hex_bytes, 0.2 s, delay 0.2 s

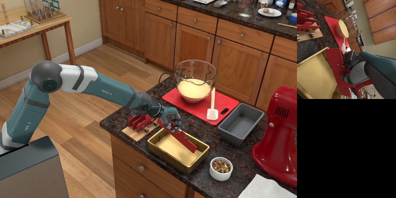R 118 868 946, 36 91 -20, 65 -9 76, 0, tips 16 40 124, 22 53 125, 4 53 125. Base. Camera 1915, 1 60 80, 100 -1 0

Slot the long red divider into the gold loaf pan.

7FD807803800800800FFF800800800800800800800800800800800800
